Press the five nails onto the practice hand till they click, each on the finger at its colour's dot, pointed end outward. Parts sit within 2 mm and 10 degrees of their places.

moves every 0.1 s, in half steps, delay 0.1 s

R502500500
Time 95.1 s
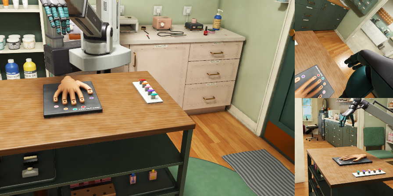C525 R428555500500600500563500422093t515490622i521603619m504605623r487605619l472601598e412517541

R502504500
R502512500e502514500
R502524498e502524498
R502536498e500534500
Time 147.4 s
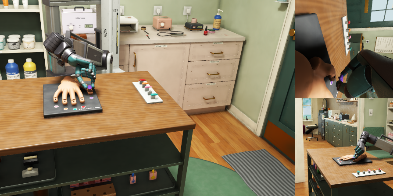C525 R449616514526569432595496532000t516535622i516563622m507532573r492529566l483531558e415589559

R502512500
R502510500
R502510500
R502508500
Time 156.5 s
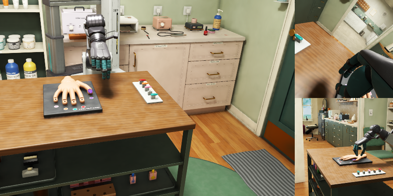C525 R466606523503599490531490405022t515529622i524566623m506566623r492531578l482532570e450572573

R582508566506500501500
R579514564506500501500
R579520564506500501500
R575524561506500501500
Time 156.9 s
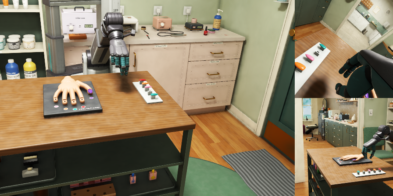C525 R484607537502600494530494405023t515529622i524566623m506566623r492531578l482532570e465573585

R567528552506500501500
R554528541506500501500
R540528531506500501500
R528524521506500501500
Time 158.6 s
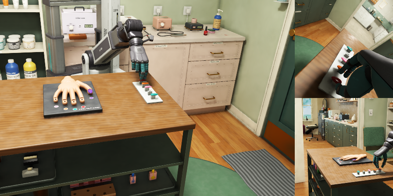C525 R502618553500600500530500405023t515529622i524566623m506566623r492531578l482532570e480580597

R502518498
R502514498
R500510498
hold
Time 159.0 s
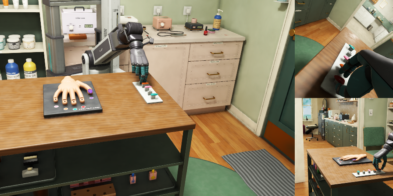C525 R503621553500600500530500405023t515529622i524566623m506566623r492531578l482532570e480583597

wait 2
R502502500
Rt500502500i500499500m500498500
Rt500505500i500496500m500495500
Rt500505500m500495500
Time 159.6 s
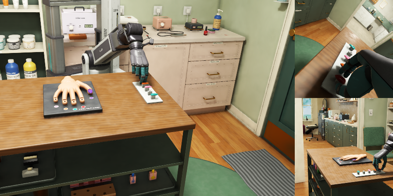C525 R503621553500600500530500405022t515529622i524566623m506566623r492531578l482532570e480584597

Rt500505500i500495500m500495500
Rt500504500i500496499m500495500
Rt500499500i500496499m500499500
Rt500501499i500501500m500498499
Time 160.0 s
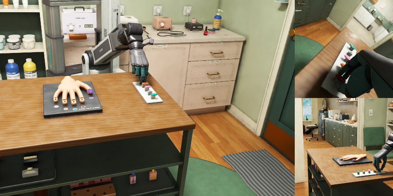C525 R503621553500600500530500405012t515534622i524561623m506560623r492531578l482532570e480584597

Rt501507497i499500500m500496498r500500498l501500499
Rt501512496i499498500m500494498r500499496l501499496
Rt501510497i499496499l502499496
Rr500499496l502499496
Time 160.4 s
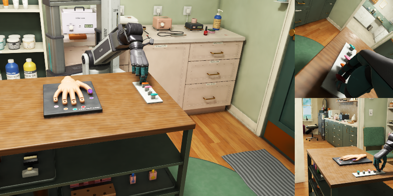C525 R503621553500600500530500405011t515535622i523562623m507560623r492531577l482532569e480584597

R500498498r500499496l502500496
R500494498r500499496l501499496
R500488498t500508497r500499496l501499496
R502482500m499494497r500499496l500499496
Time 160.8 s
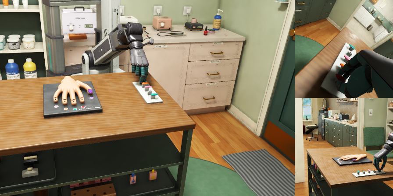C525 R503621553500600500530500405011t515535622i523561622m507560623r492530572l484531563e480583597

R502480500r500499496
R500480498r500499496
R500488498m500495498r500499496l500501499
hold
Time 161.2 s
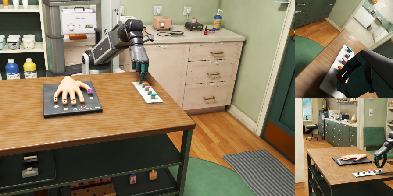C525 R503617553500600500530500405011t515535622i523561622m506559623r492528568l484530559e480580597

hold
hold
R492492489500512500500r500501498l500500499
R482484479500522500500
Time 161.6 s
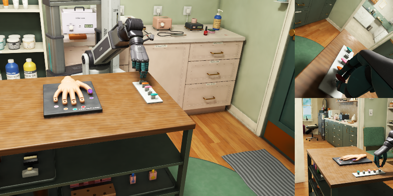C525 R503616553500600500530500405011t515535622i523561622m507560623r492528566l483531558e481579597

R471482467500530500500
R461484456500534502500r500501498
R452486448500536502500
R446486441500536502500
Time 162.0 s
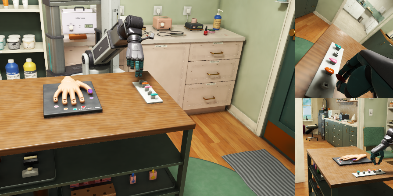C525 R497612547500600500509500400011t515535622i523561622m507560623r492529565l483531556e481576592

R446490439500536502500
R446492439500536502500
R444494441498536502500
R446496441498536502500
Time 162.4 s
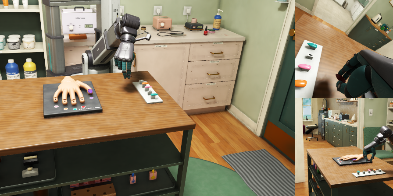C525 R484610533500600501479501402011t515535622i523561622m507560623r492529564l483531556e477572578

R446498439500536500500
R446496439500536500500
R444498439500536502500
R444500439500538502500
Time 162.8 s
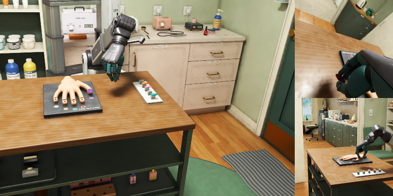C525 R473609522500600501457501410011t515535622i523561622m507560623r492529564l483531556e475571568

R446500439500536502500
R446500441500536502500
R446502441500536502500
R446502441500536502500
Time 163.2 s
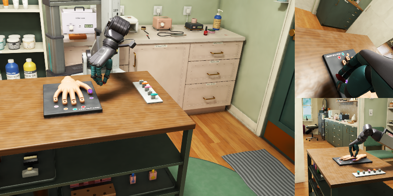C525 R461609509500600502434502425011t515535622i523561622m507560623r492529564l483531556e471570552

R451502446498536502500
R459506453500536500500
R467506464500532500500t499508498i500497500m499495498
R474504472500526502500
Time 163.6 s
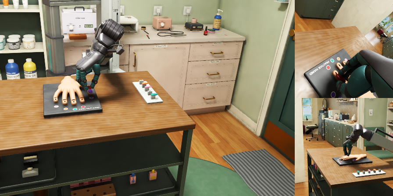C525 R450610497500600503416502446011t515535622i523561622m507560623r492529564l483531556e467569537

R484506481500518502500
R489506486500512500500
hold
R500500498500502500500
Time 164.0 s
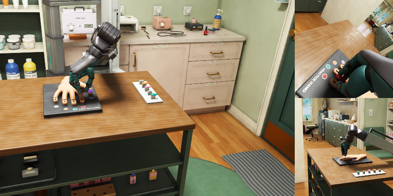C525 R446611493500600503409501459011t514535622i523560622m506560623r492529564l483531556e466570529

hold
hold
hold
R500508500498502502500
R498518500496506503500
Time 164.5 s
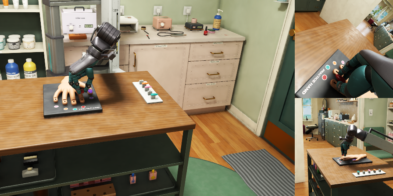C525 R446611493500600503408501460011t514534622i523560622m506560623r492529564l483531556e466570528

R500526500498506500500
R500526500498504500500
R500522500
R502516500500500500500
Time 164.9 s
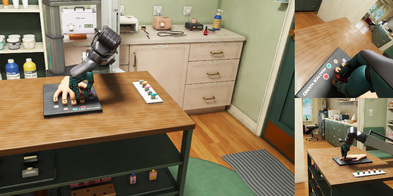C525 R445616493499600501407499464011t514534622i523560622m506560623r492529564l483531556e466576529

R502512498
R500510498
R500508500
R502508500
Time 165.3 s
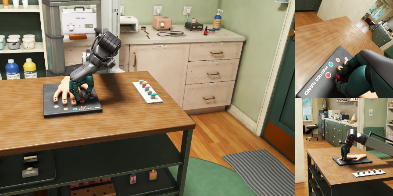C525 R445619493499600501407500463011t514534622i523560622m506560623r492529564l483531556e466577529

hold
hold
R500502500
hold
Rt501506498i500498500m500496499
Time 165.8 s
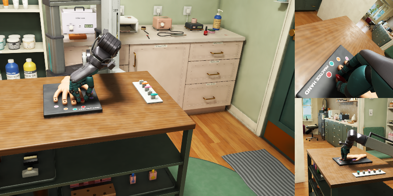C525 R445619493499600501407500463010t514535622i523560622m506560623r492529564l483531556e466578529

Rt500502500i500499500m500499500
Rt500499500i500501500m500501500r500500499
Rr500500499
Ri500501500r499500500
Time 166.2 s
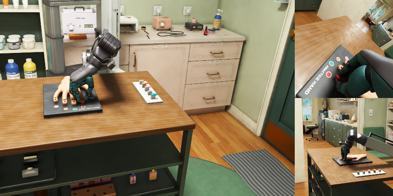C525 R445619493499600501407500463013t514533622i524561623m506561623r492529564l483531556e466578529

Rt500499500i500502501m500501500r499500500
Rt500497500i500504501m500503500r500501500
Rt500497500i500503500r501500500
Ri500501500r500500501l500500502
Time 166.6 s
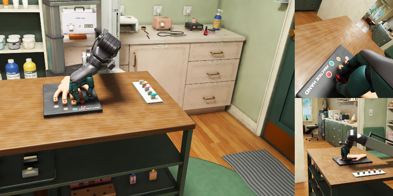C525 R445620493499600501407500463017t514531622i524564623m506563623r492529564l483531556e466578529

Rr500500504l500499504
R500498500m500502500r499500503
R502488500499502504500r500500503l500500502
R500478500498504509500l500501502
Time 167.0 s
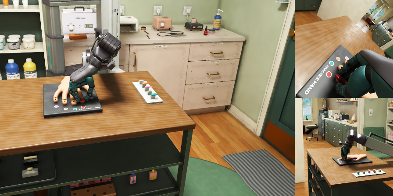C525 R445619493499600501407499464019t514530622i524564623m506564623r492529568l483530560e466578529

R494476499494504513500r500500503l500501504
R489480498493504516500t501501500r499501506l500501507
R486488499492504514500m500499500r499502506l500501507
R486498499494504511500r499502505l500501505
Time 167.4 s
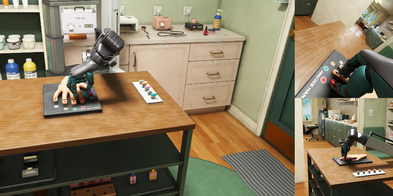C525 R443615493489599497406489467019t515530622i524564623m506565623r492530573l482531565e469577530

R490508500497504507500
R496512499r500500502l500501502
R500514498r500500501l500501502
R502516500l500501502
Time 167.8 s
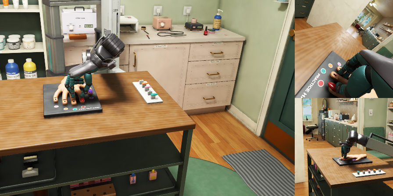C525 R441616493485599495406485469018t515531622i524564623m506564623r491531578l482532569e469579530

R500520498t500499500
R499522496
R497522496t499497501
R497520496
